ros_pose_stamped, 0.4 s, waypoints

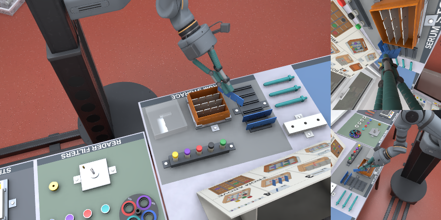R 369 -391 106, 40 -63 -67, -36 56 -75, 2. Camera 88 -939 924, 8 54 -84, 97 -24 -6
pose: {position: {x: 0.3688, y: -0.3908, z: 0.1057}, orientation: {x: -0.254, y: 0.876, z: -0.393, w: 0.113}}
gripper: {position: 0.0025}

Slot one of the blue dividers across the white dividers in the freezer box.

pose: {position: {x: 0.3404, y: -0.3765, z: 0.1041}, orientation: {x: -0.059, y: 0.910, z: -0.409, w: 0.022}}
gripper: {position: 0.0002}
